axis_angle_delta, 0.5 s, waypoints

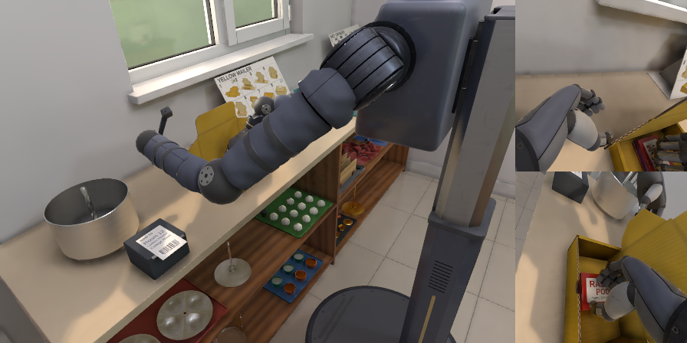R 552 26 839, 0 0 -100, 50 86 0, 36, tips 15 21 124, 22 72 125, 4 72 125, -12 74 122, -27 75 110. L 673 179 918, -9 -72 -69, -99 0 13, 43, tips 15 -18 124, 21 -76 125, 4 -76 125, -12 -77 122, -28 -79 109. Base. Camera -154 756 1433, 56 -64 -52, -78 -62 -8

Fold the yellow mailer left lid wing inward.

right position: -0.1 -0.2 -0.8; rotation: -0.70 0.46 0.54 0.1; gripper: 3.8; thumb: -0.1 -0.1 0.0; index: -0.1 0.1 0.0; middle: 0.0 0.0 0.0; ring: 0.0 0.0 0.0; little: 0.0 0.0 0.0
left position: -3.5 -3.3 0.5; rotation: -0.74 0.45 -0.50 0.4; gripper: 4.4; thumb: 0.0 0.1 0.0; index: 0.0 0.0 0.0; middle: 0.0 0.0 0.0; ring: 0.0 0.0 0.0
base: 0.0 0.0 0.0
